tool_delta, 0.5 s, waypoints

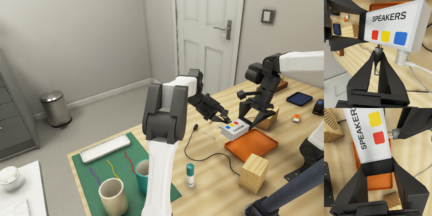R 280 515 661, -32 94 -14, -58 -8 81, 52. L 210 502 670, 69 70 18, -63 71 -31, 15. Camera 644, -4 54 84, 100 8 0

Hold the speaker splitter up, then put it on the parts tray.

R498499499499499500490 L502502501509503496490
